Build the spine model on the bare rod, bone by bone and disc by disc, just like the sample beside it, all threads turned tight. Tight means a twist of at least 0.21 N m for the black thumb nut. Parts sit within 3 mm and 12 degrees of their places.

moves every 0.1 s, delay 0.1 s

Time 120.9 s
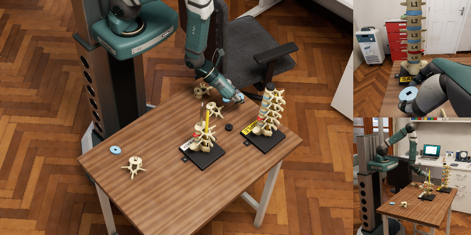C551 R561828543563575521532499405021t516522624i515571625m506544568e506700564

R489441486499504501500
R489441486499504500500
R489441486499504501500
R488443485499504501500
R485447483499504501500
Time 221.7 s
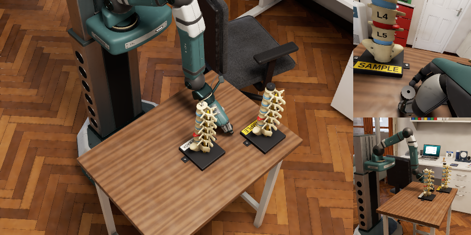C551 R551850521541590514531500405023t515521625i516573625m506543574e503719553

Rt500506500i500495500
hold
Rt500506500i500495500
Rt500505500i500495500
Rt499500500i500499500
Rt500506498i500494498
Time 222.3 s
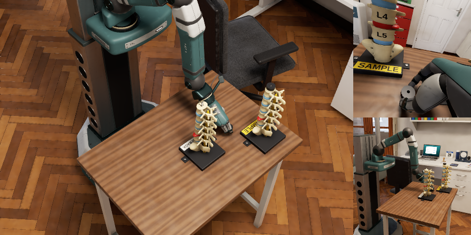C551 R551850521541590514531500405015t516526625i515569626m506543574e503718553

Rt500512497i501488497m500500497
Rt502516496i502485496
R500498500t501515496m500500497
R500494500t501516496i502485496m500500497
R498485499499500499500m500500497
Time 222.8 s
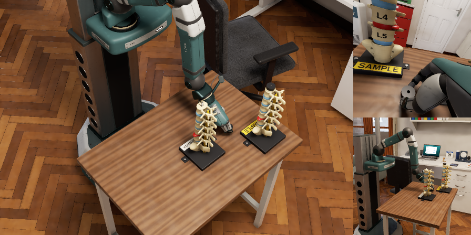C551 R551849521542590514531500405012t515528624i516567625m507543570e502718553

R496473498499501499500m500500497
R493461496499502498500m500500497
R491451495498503497500
R489446494498503496500m500500497
R488444493498504496500
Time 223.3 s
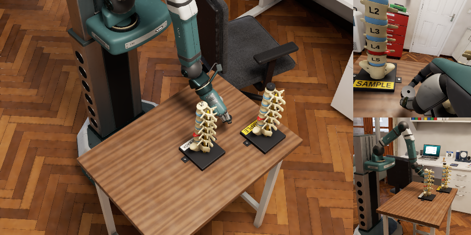C551 R548831519545589510528496404012t515528624i515567625m507544566e495705558

R487443492498504497500
R487443492497504497500m500501498
R486444491498504497500
R484446489499505499500
R481449484502505502500
